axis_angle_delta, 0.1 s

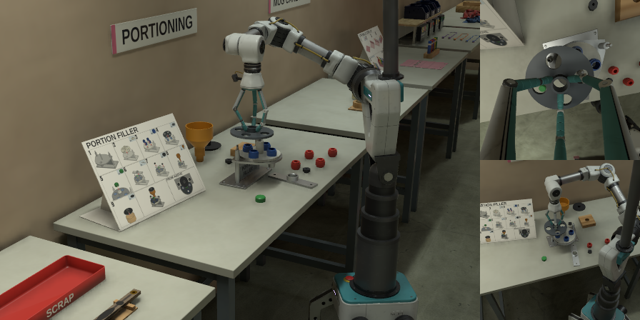R 493 1 220, 0 1 -100, -96 -26 0, 33, tips 0 -23 198, 21 12 199, -19 12 199. Base. Camera 676 2224 900, -6 -94 -34, -100 6 0

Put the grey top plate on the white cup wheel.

position: 0.1 0.2 0.0; rotation: -0.97 0.22 0.12 0.1; gripper: 1.8; thumb: 0.0 2.6 -0.9; index: -3.6 -2.0 -1.6; middle: 3.4 -2.0 -1.6
base: -1.6 -2.7 -0.7
